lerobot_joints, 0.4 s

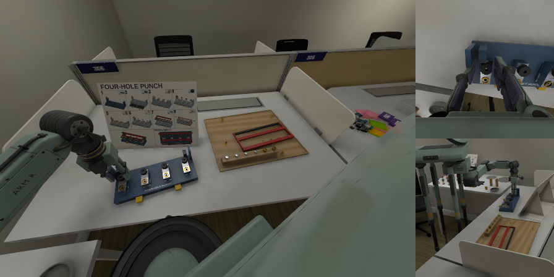R joints -78 93 77 124 -100 -99 143, 600 109 75, 0 0 -100, -17 -98 0, 39. Torso joints 565. Base. Head -32 48. Camera 223 -42 543, 57 -36 -74, -53 -85 0
{"j1.pos": -78.4, "j2.pos": 93.1, "j3.pos": 77.4, "j4.pos": 124.4, "j5.pos": -99.6, "j6.pos": -98.6, "j7.pos": 142.9, "grip.pos": 33, "t1.pos": 565.4, "forward.pos": 0.0, "left.pos": 0.0, "turn_left.pos": 0.0, "pan.pos": -32.1, "tilt.pos": 48.0}

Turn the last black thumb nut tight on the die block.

{"j1.pos": -78.6, "j2.pos": 94.8, "j3.pos": 77.7, "j4.pos": 124.8, "j5.pos": -100.8, "j6.pos": -97.0, "j7.pos": 127.5, "grip.pos": 27, "t1.pos": 561.9, "forward.pos": 0.0, "left.pos": 0.0, "turn_left.pos": 0.0, "pan.pos": -32.1, "tilt.pos": 48.0}
